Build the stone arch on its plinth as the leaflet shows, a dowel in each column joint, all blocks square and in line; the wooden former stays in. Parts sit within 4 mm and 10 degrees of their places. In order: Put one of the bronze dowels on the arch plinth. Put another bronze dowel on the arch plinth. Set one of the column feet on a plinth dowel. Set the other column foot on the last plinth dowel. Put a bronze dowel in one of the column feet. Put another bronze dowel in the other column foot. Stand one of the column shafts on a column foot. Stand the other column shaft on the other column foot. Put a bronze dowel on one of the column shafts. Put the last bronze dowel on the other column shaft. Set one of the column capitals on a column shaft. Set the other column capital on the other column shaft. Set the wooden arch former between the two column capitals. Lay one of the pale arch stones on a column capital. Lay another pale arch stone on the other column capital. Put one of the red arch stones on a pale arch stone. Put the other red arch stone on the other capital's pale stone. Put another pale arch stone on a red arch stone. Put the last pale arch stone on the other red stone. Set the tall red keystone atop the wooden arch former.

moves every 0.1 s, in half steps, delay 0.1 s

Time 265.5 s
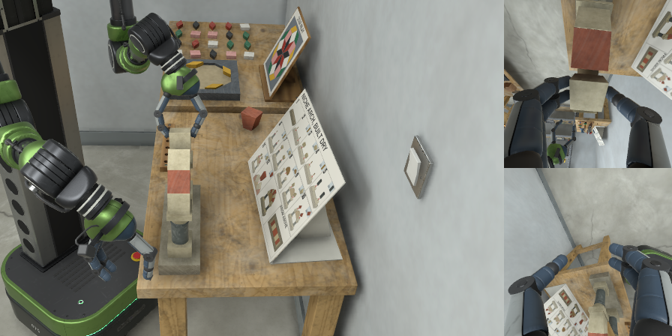C538 R453689410520597490405522521060t500461645i512538646m488538646e376665487 L466681513503589454600501507045t500531645i512469647m488469646e417678604

L498498507
hold
L500498503
hold
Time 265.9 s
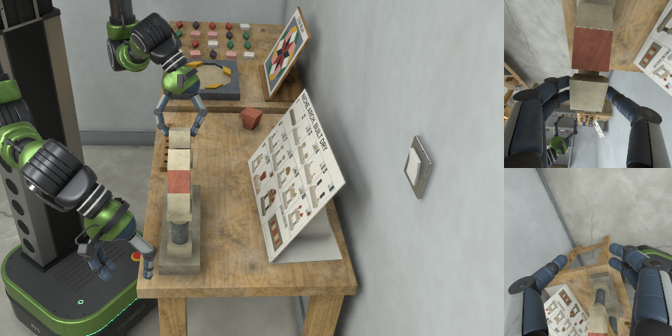C538 R453689410520597490405522521060t500461645i512538646m488538646e376665487 L466681514502587450600501506045t500531645i512469647m488469646e416678607

hold
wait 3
L498500504
L498504504498500501500
L499506506
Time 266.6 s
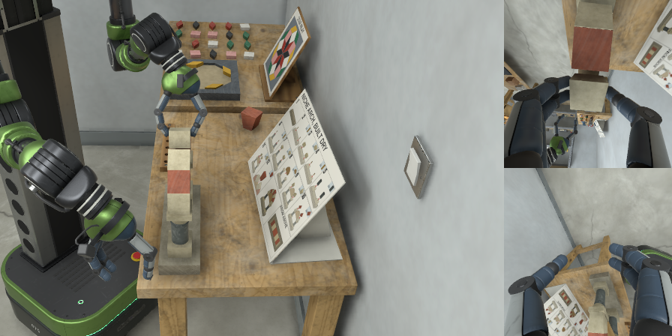C538 R453689410520597490405522521060t500461645i512538646m488538646e376665487 L466681514502587450600501506045t500531645i512469647m488469646e416678607

L499508506
L499510506
L499510506
L499510506
